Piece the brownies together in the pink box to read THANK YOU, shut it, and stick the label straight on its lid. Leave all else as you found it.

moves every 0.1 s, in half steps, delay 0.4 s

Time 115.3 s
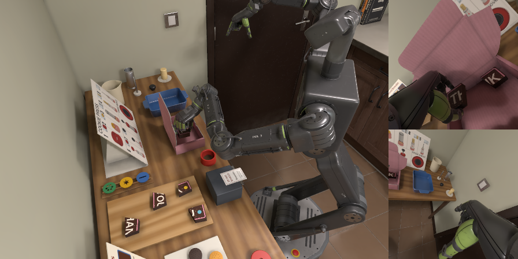C543 R543645583499600500405499532072t515488623i515606624m506543574r490540566l479539560e641613577 L469713477485597482590521539032t515487624i515423626m507457568r490459561l479460555e515680421

L498546497e507512503
L499536498
L498526497
L500514496
hold
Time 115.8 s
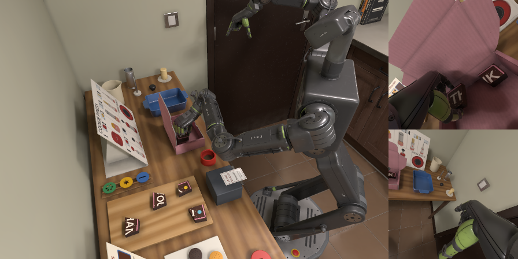C543 R543646583499600500405499532072t515488623i515606624m506543574r490540566l479539560e641614577 L467722476485597481589521540032t515487624i515423626m507457568r490459561l479460555e517684421

hold
hold
hold
hold
L501498497
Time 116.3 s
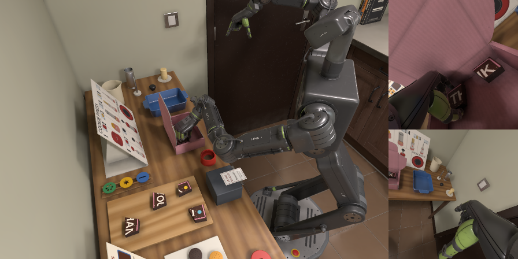C543 R543645583499600500405499532072t515488623i515606624m506543574r490540566l479539560e641613577 L467727476485597482589521540032t515487624i515423626m507457568r490459561l479460555e518685421

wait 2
L505498497t501497500i501503500
L509500499t500499500i500501500
L508500502t500501500i500499500
L508498502501500502500t500504500i500496500
L507490500500504512500t500506500i500493500
L504484500498506523500t500506500i500491500m500500503r500500502l500500502
L504482500498508527500t500501500i500495500m500500505l500501503
L504484500498508530500
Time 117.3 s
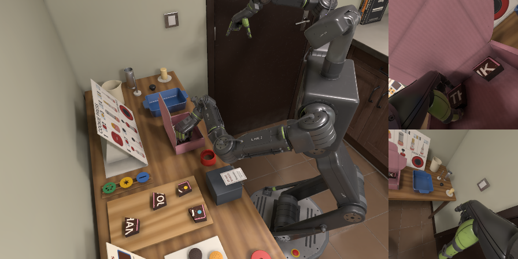C543 R543645583499600500405499532072t515488623i515606624m506543574r490540566l479539560e641613577 L468728477485597482589521540034t515488624i515422626m507457568r490459561l479460555e518686421

L506488498498508527500m500500503r500500502l500501502
L506492498499506520500
L503496498499504510500r500500502l501500501
Lm500500501
L501498497r500501501
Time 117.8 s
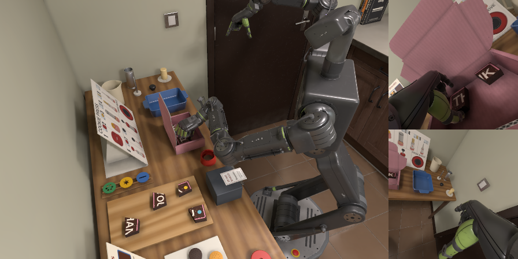C543 R543645583499600500405499532072t515488623i515606624m506543574r490540566l479539560e641613577 L468724477463591482585541534042t515493624i515414626m507457572r490459563l478461558e518687418

Ll500500501
Lt500494500i500504500r500501501
L502500499t500488500i500510500
L500502500i500510500
L500504500t500490500i500511500
L500504496t500499500i500504500l500500499
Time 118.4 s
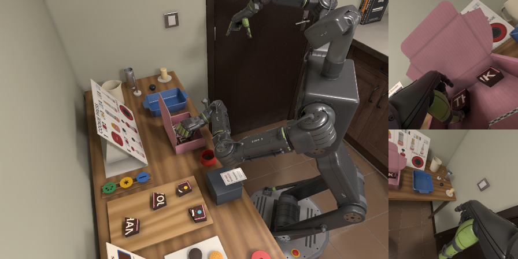C543 R543645583499600500405499532072t515488623i515606624m506543574r490540566l479539560e641613577 L469723478456588483583547532042t515492624i515414626m507457574r490460566l479461560e518688417

L498504494t501497500i501505499m500500498r500500498l500500498
L497504492t501496499i501506499m500500497r500500497l500500497
L495502492m500500497
L493498493m500500497r500500497l501499498
L494496494t500497500i500502500m500500497l500499498
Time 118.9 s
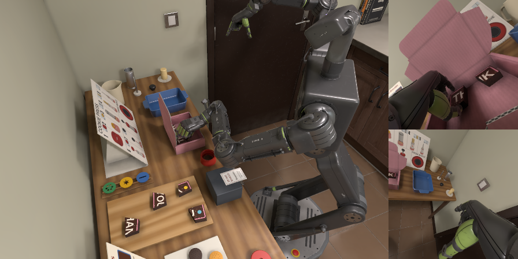C543 R543645583499600500405499532072t515488623i515606624m506543574r490540566l479539560e641613577 L468725478456588483583547532024t515481624i515427626m507457574r490460566l479461559e519688417

L495498496i500502500r499499498l500499498
L498498497t499500501i499497501m499500505r499499504l500501503
L501496497r500499504l500501504
L506490498
L510484501r500500501e495490503
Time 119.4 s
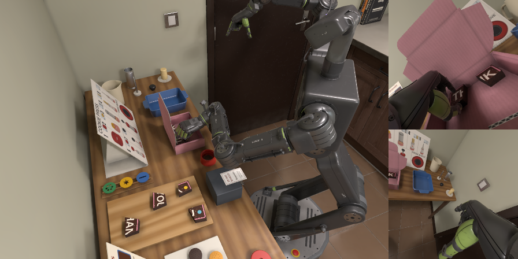C543 R543645583499600500405499532072t515488623i515606624m506543574r490540566l479539560e641613577 L467725476457588483583547532016t516476624i516433625m507457569r491460562l479460556e518688416

L513470501r500501501e492484505
L513456501
L511448502
L511450502
L510460501
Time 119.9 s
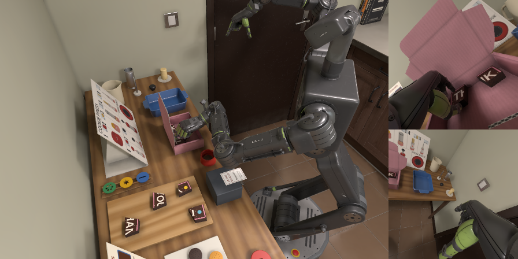C543 R543645583499600500405499532072t515488623i515606624m506543574r490540566l479539560e641613577 L468723477456588483583547532018t515477625i515430626m506457574r490459566l478461559e517686416

L507472500
hold
L502494499
L501498497
hold
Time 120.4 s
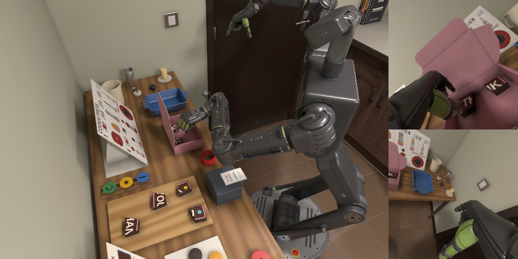C543 R543645583499600500405499532072t515488623i515606624m506543574r490540566l479539560e641613577 L470711478456588483582547532018t515477625i515430626m506457574r490460566l478461559e516683417

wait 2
Le492482503
Le481454503
L502496499e477438505
L502496499e479432509
Le483430511
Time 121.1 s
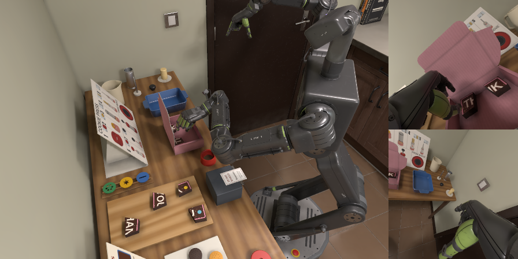C543 R543645583499600500405499532072t515488623i515606624m506543574r490540566l479539560e641613577 L470710478456588483582547532018t515477625i515430626m506457574r490460566l478461559e515681417

Le488434515
L502496499500500500500e492434522
Le496434524
Le500430526
Re498502501 Le505430530
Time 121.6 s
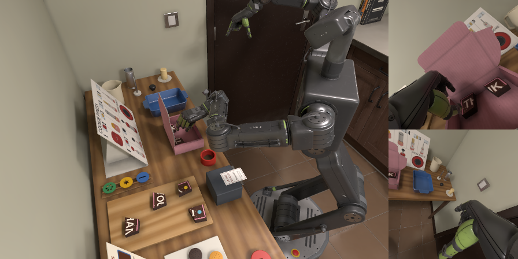C543 R543645583499600500405499532072t515488623i515606624m506543574r490540566l479539560e641613577 L470710478456588483582547532018t515477625i515430626m506457574r490460566l478461559e510663419

Le508438528
hold
hold
hold
L501498497501500502500
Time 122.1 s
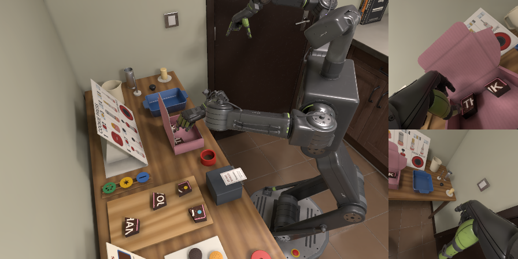C543 R543646583499600500405499532072t515488623i515606624m506543574r490540566l479539560e641614578 L470710478456588483582547532018t515477625i515430626m506457574r490460566l478461559e510645426

hold
L513492487502498499500t500509500i500491500e501486497
L539478465501496497500t500521500i500479500
L555464438502496496500t500522500i500478500
L553460409506496494500i500486499
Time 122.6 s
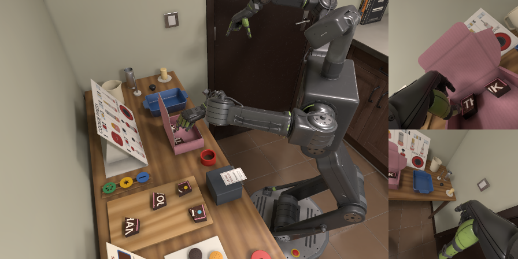C543 R543645583499600500405499532072t515488623i515606624m506543574r490540566l479539560e641614577 L470710478456588483582547532018t515477625i515430626m506457574r490460566l478461559e510644426

L537458388506496494500e494464392
L521460377506494494500e504464381
L505462375507490493500e516464378
L492464377506482491500
L481464379507474493500
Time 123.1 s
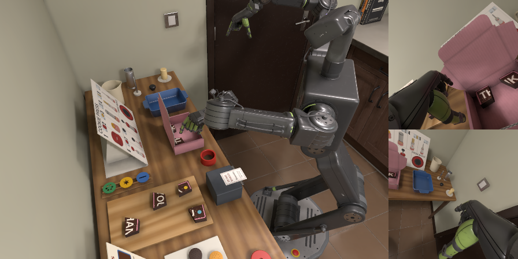C543 R543645583499600500405499532072t515488623i515606624m506543574r490540566l479539560e641614577 L482702459460590485583543536053t515500625i515407626m506457574r490460566l478461559e509635409

L472464380507466493500e537490395
L463464384508458495500e537494414
L450464389510450493500e532496439
L443470408510450493500e518498469
L440478441508458497500
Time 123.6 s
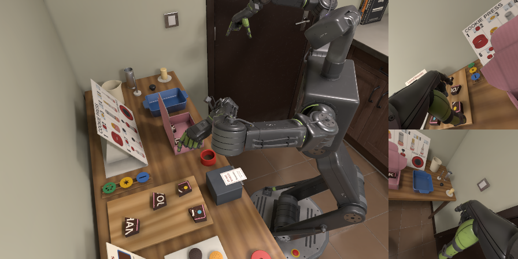C543 R543645583499600500405499532072t515488623i515606624m506543574r490540566l479539560e641614578 L479692426469594485576534555054t515501625i515406625m506457574r490460566l478461559e516629376

L452486469506470498500
L476494489
hold
hold
hold
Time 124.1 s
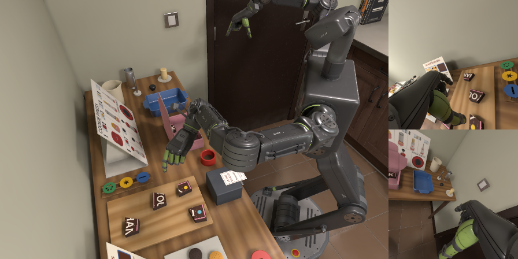C543 R543645583499600500405499532072t515488623i515606624m506543574r490540566l479539560e641614578 L464686405481597483549524583054t515500625i515406625m506457574r490460566l478461559e520629368

L502498499 B502499500
B511494500
B523486500
B534479501
B543474501
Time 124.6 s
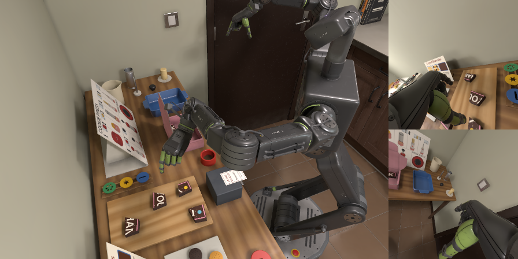C543 R543645583499600500405499532072t515488623i515606624m506543574r490540566l479539560e641614578 L464686405480597483549525584054t515500625i515406625m506457574r490460566l478461559e519629369

B548471501
B549471501
B546473501
B540477500
B530482500
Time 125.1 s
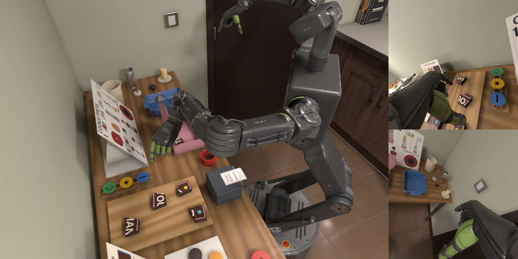C543 R528646601499600500405499532072t515488623i515606624m506543574r490540566l479539560e626614595 L449686423481597483549525584054t515500625i515406625m506457574r490460566l478461559e505629386

B519489500
hold
hold
hold
hold
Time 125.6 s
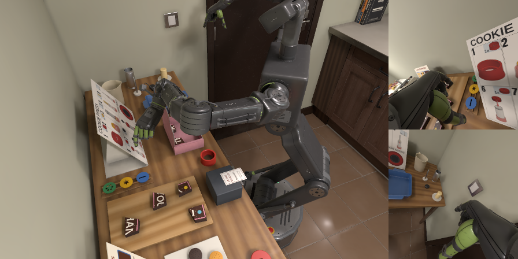C543 R512646618500600500405500532072t515488623i515606624m506543574r490540566l479539560e611614612 L434686440481597482548525584054t515500625i515406625m506457574r490460566l478461559e491629402

hold
hold
hold
hold
hold
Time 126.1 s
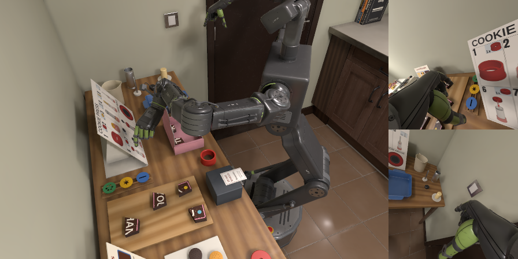C543 R513645617499600500405499532072t515488623i515606624m506543574r490540566l479539560e611614612 L435686439480597483548525584054t515500625i515406625m506457574r490460566l478461559e490629403

hold
L499512462503492498500
L494528425504482495500
L489540395507474493500
L488544379509468492500e528526451
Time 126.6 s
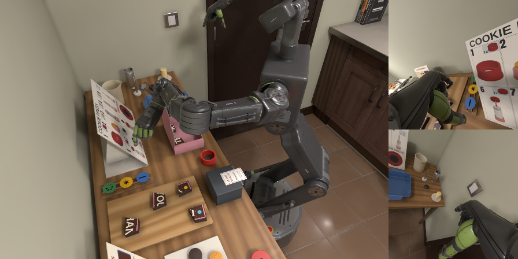C543 R513645617499600500405499532072t515488623i515606624m506543574r490540566l479539560e611614612 L434686439481597483548525584054t515500625i515406625m506457574r490460566l478461559e490629403

L491546372512466492500e530522454
L491544375510466493500e527526461
L489544376510466493500e519524474
L489546376511468495500e514520481
L489546376511468498500
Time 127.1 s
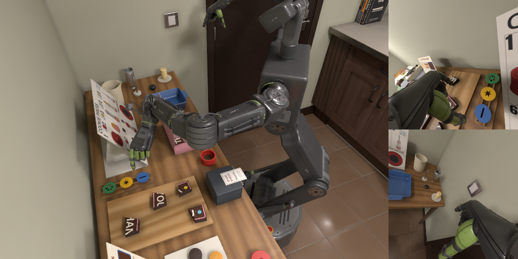C543 R513645617499600500405499532072t515488623i515606624m506543574r490540566l479539560e611614612 L432697412491599487527515595054t515500625i515406625m506457574r490460566l478461559e497636390

L491544379511470498500
L492536396509476499500
L495528418506482498500
L498514456
L500502488
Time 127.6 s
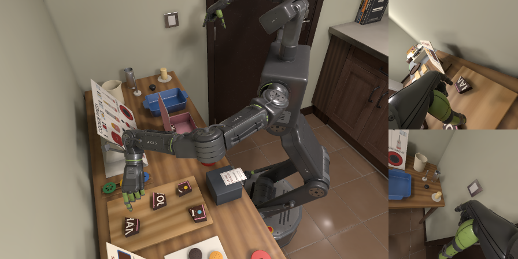C543 R513645617499600500405499532072t515488623i515606624m506543574r490540566l479539560e611614612 L428710378499600496497504600054t515500625i515406625m506457574r490460566l478461559e500643385

hold
hold
hold
hold
hold
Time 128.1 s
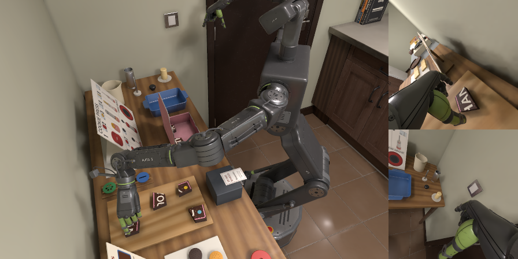C543 R513645617499600500405499532072t515488623i515606624m506543574r490540566l479539560e611614612 L427714366500600499489501599054t515500625i515406625m506457574r490460566l478461559e499646386

L502498503
hold
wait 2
L499514498t500497500i500503500
L497530495
L498538497t501500500
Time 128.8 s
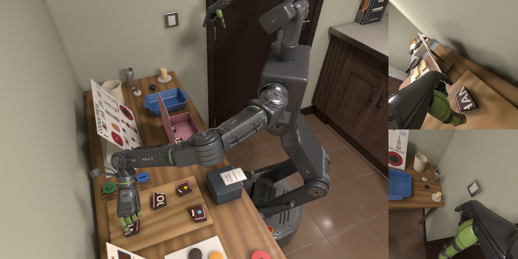C543 R513645617499600500405499532072t515488623i515606624m506543574r490540566l479539560e611614612 L427714367500600499489502599054t515500625i515406625m506457574r490460566l478461559e499646386

L499536498t500497500i500505500m500500498r500500498l501500499
L502532499t500499500i500503500m501500500r500500499l501500500e492510510
L503526501t500496500i500504500m500500498r500500498l500500499e494506509
L503514501t500500499i500497500m500500501r500500501l500500501
L503504501t500501500i500497500
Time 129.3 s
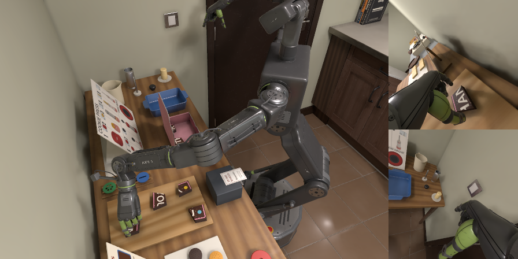C543 R513645617499600500405499532072t515488623i515606624m506543574r490540566l479539560e611614612 L426720366500600499489501599050t515498625i515409625m506457574r490460566l478461559e497649388

hold
Lt500501500
Lt500494500i500506500
Lt500489500i500512500
Lt500489500i500512500
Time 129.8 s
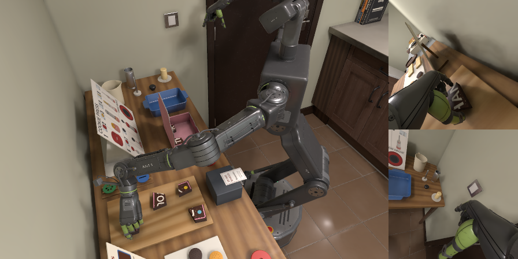C543 R513645617499600500405499532072t515488623i515606624m506543574r490540566l479539560e611614612 L426726366500600499489501599049t515497625i515410625m506457574r490460566l479461560e496651390

Lt500490500i500512500
Lt500500499i500502500
Lt500498500i500503500m500500497r500499498l500500498
Lr500500497
Lt501495500i501505500m500500497r500500497l501500497
L502496499m500500497r500500497
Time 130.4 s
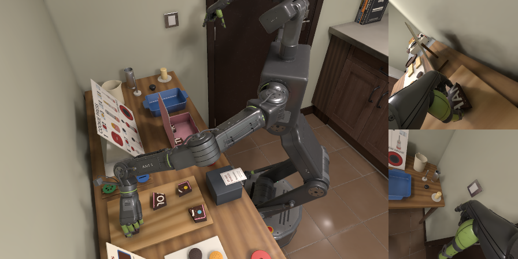C543 R513645617499600500405499532072t515488623i515606624m506543574r490540566l479539560e611614612 L426726366500600499489501599037t515490624i515420626m506457574r490460566l479461560e496651390

L502490499t500495500l500499498
L501482502m500500498r500499498
L503472501l500499499
L503462501
L503456501
L503460501
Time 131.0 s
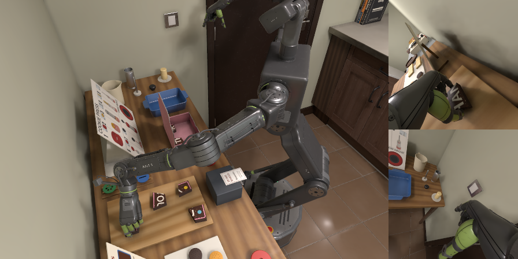C543 R513645617499600500405499532072t515488623i515606624m506543574r490540566l479539560e611614612 L426725366500600499489501599035t515489625i515421626m506457569r490460562l479460556e496650389

L502476499
L501490502t501495499i500505499
hold
hold
L503498501500518500500
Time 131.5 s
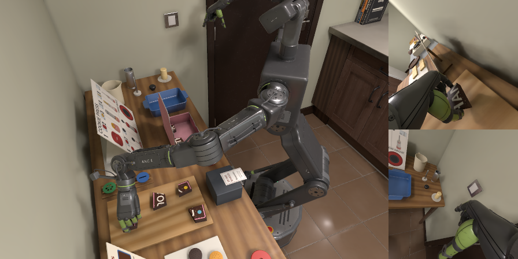C543 R513645617499600500405499532072t515488623i515606624m506543574r490540566l479539560e611614612 L426716366500600499489501599035t515489625i515421626m506457569r490459561l479460555e498647387

L506498501500538500500
L510498501501552502500
L511498502501562502500e557494451
L509498503498564501500
L508500505498564501500
